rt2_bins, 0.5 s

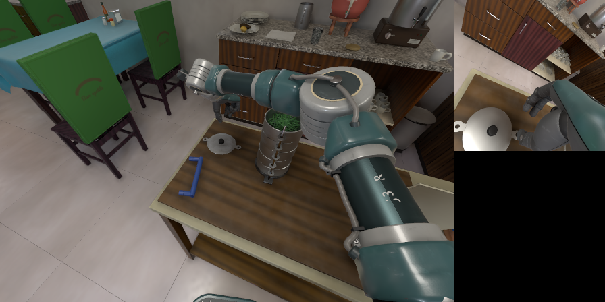R 679 84 165, -2 -2 -100, 87 -50 -1, 29, tips 15 25 125, 23 69 125, 6 69 125, -10 40 66, -22 40 59. Base. Head 7 49. Camera 133 9 602, 65 8 -75, 12 -99 0

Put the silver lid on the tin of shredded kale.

0 133 140 57 131 126 182 174 128 128 128 128 128 128 128 128 128 128 128 128 128 128 128 128 128 128 128 128
